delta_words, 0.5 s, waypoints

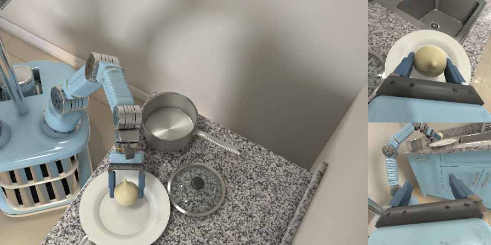R -694 1451 748, 98 17 -8, -8 1 -100, 94. L -79 1427 582, 2 58 -81, -100 5 1, 74. Camera 2408, 5 86 50, 100 -6 0

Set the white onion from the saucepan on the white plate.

R right 0 tipaway 0 L left 2 near 5 tipaway 0 close 2
